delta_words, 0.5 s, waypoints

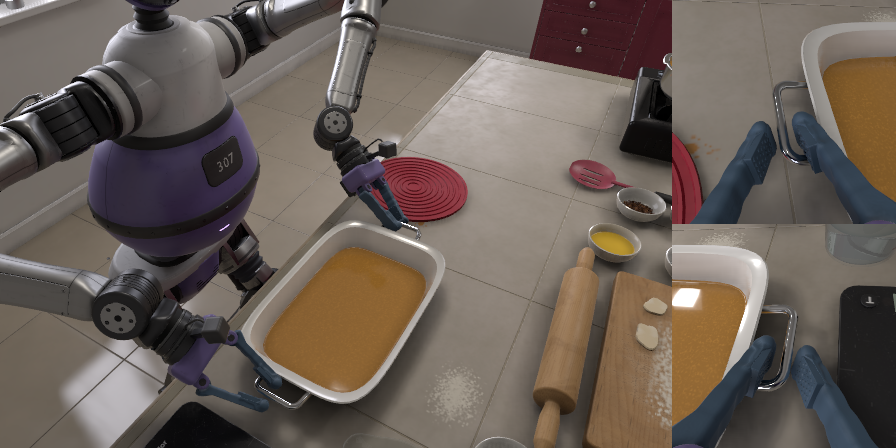R -98 619 384, 77 61 -21, -48 33 -81, 16. L 109 618 732, 55 60 -57, -48 -33 -81, 16. Camera 675, 0 65 76, 100 0 0

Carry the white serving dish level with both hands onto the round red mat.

R left 1 down 2 tipaway 0 close 16 L down 2 tipaway 0 close 16
